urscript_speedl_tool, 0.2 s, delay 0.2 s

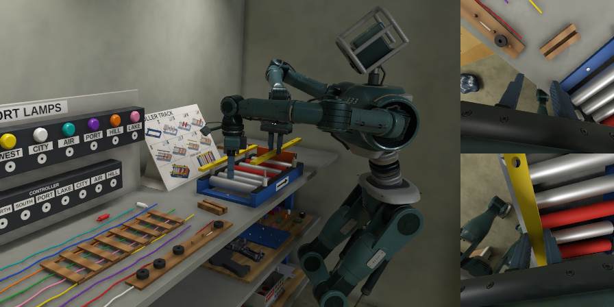R 183 391 1474, 0 100 0, -86 0 51, 21. L 16 393 1205, 0 100 0, 2 0 100, 44. Base. Camera 1365, 1 27 96, 100 -4 0

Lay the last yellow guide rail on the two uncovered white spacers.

speedl(in_tool([0.010, -0.008, 0.059, 0.00, 0.00, 0.00]), a=5) # right
rq_move(234) # right
speedl(in_tool([0.000, 0.000, 0.000, 0.00, 0.00, 0.00]), a=5) # left
rq_move(152) # left
set_base([0.000, 0.000, 0.00])
